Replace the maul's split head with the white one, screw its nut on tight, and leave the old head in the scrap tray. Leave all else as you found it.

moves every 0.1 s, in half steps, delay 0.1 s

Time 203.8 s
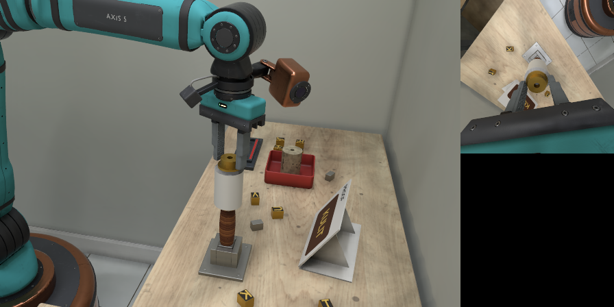C528 R504597424500600499417500556042

R499498502502352500500
R499498502500352500500
R499496502500354500500
R496496501500364500500
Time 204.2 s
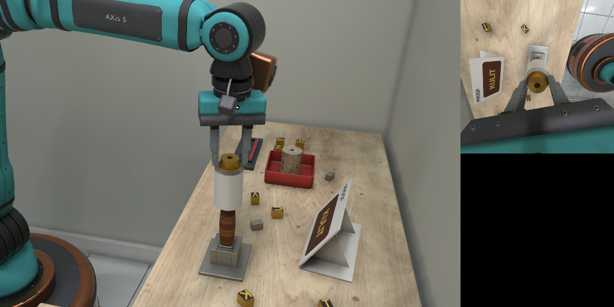C528 R504597424500600500403500477042

R496496501500382502500
R496498501500420502500
R499498502500456500500
R499498502500484500500
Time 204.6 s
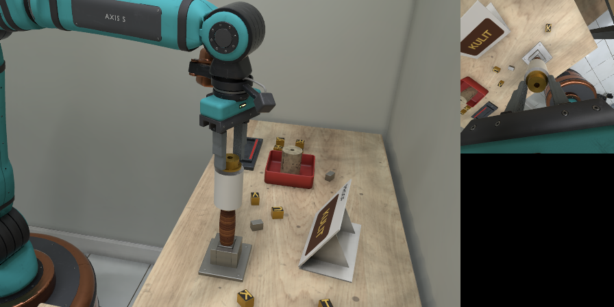C528 R504597423500600500440500420042

hold
hold
hold
R498496500500518500460
R498496500500542500460
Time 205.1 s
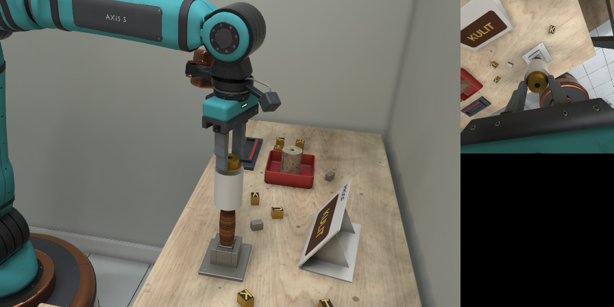C528 R504597424500600500446500416042

R499498502500580500468
R499498502498612500500
R497498503498634500500
R496498501500644500500
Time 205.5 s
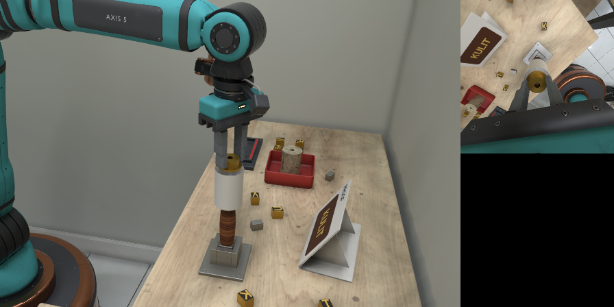C528 R504597424500600500420500440033

R496498501500648500500
R496498501500648500500
R496498501500648500500
R496498501500648500500
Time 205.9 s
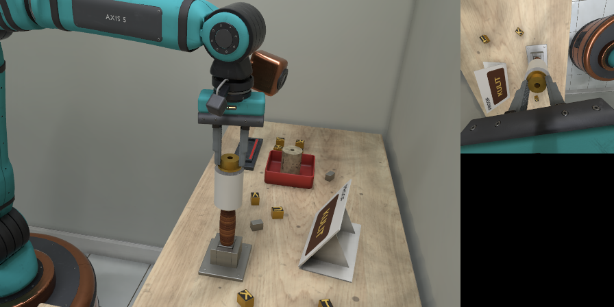C528 R504597424500600500402500518033

R496498501500648500500
R499498502500648502500
R499498502500648502500
R499498502500648502500
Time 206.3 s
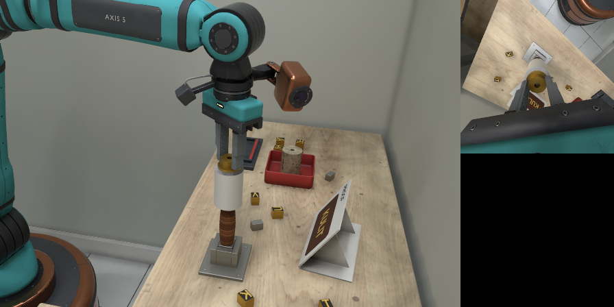C528 R504597423501600500447500585033

R497498503500646500500
R497498503500646500500
R497498503500648500500
R499498502500648502500
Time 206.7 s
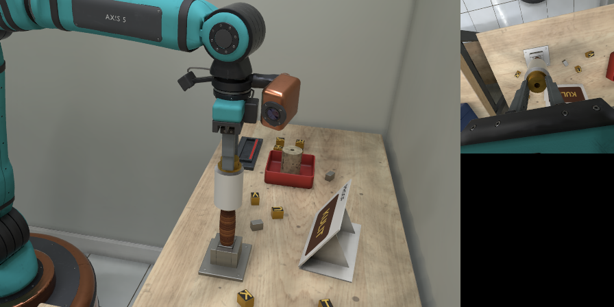C528 R504597423500600500526500597033

R499498502500648502500
R499498502500648500500
R497498503500648500500
R496498501500648500500
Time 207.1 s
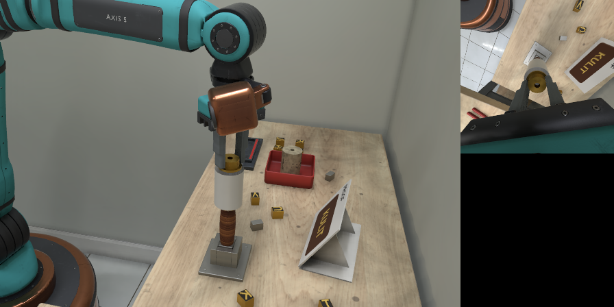C528 R504597424500600500589500546033

R498498500500648500500
R498498500500648500500
R499498502500648500500
R499498502500648500500
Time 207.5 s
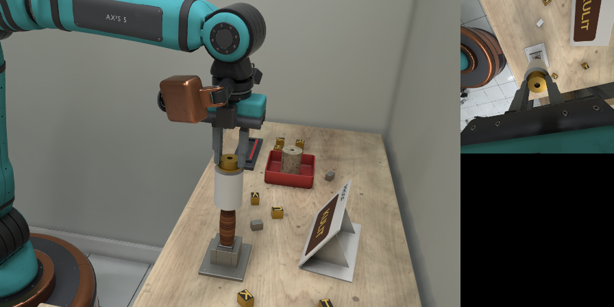C528 R504597424500600500594500465033

R499498502500648500500
R498498500500646500500
R496498501500636500500
R496498501500618498500
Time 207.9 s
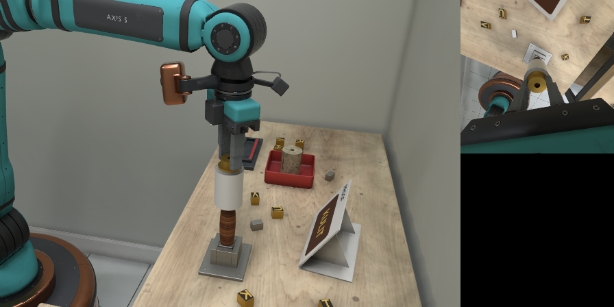C528 R504597424500600500537500407033

R496498501500582498500
hold
hold
hold
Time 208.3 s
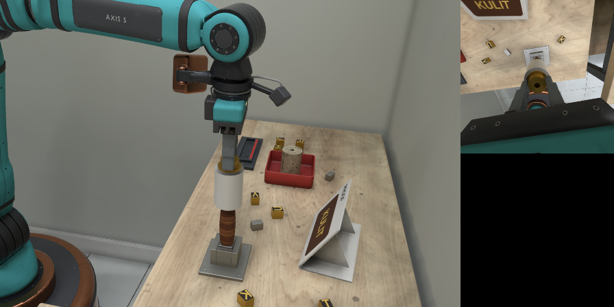C528 R504597424500600500484500401033

R499498502
hold
R499498502500490500514
R498498500500472500510
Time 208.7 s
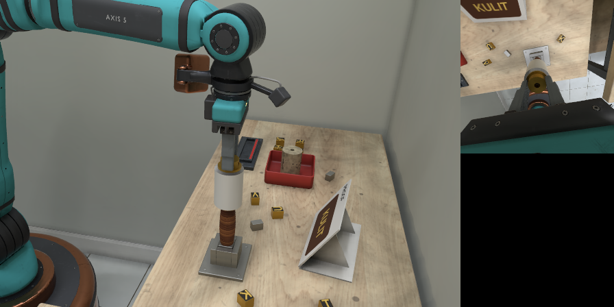C528 R504597424500600500483500401034

R498498500500442500500
R498496500500404500500
R499496502500376500500
R499496502500360500500
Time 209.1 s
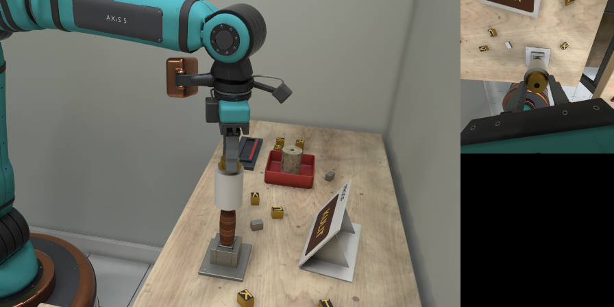C528 R504597423500600501518501402043

R497496503500354498500
R497496503500352498500
R496496501498352499500
R498498500498352500500
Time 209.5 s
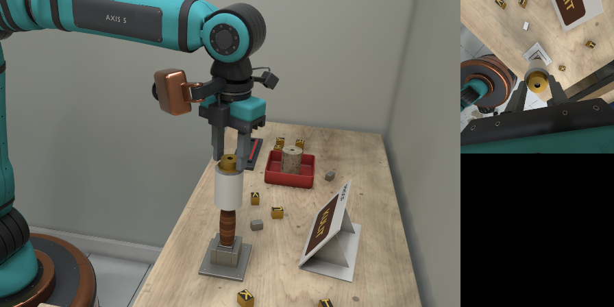C528 R504597424500600501584500446043

R498498500498352500500
R499498502500352500500
R497496503500352498500
R497496503500354498500
